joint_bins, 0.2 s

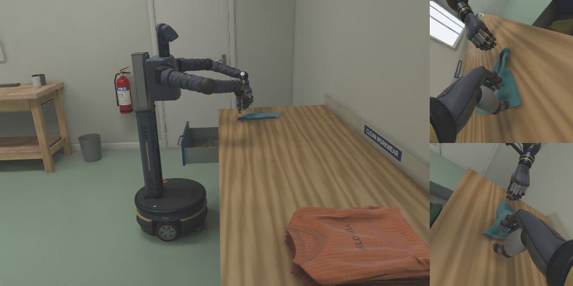R joints 83 35 -96 95 98 -39 -22, 534 -22 886, 2 10 -100, 27 96 10, 36, tips 15 21 124, 21 72 125, 4 72 125, -13 73 121, -28 74 109. L joints 83 49 -99 78 132 -53 -87, 586 212 869, 19 -11 -98, 5 99 -10, 35, tips 15 -22 125, 21 -72 125, 4 -72 126, -12 -73 122, -28 -75 109. Torso joints 663. Base. Camera 479 -2319 1490, -5 94 -34, 100 4 -4

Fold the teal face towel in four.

128 117 123 123 118 130 141 95 128 128 128 128 128 128 128 128 128 128 128 128 128 128 128 125 117 129 103 137 104 96 94 128 128 128 128 128 128 128 128 128 128 128 128 128 128 128 129 128 128 128
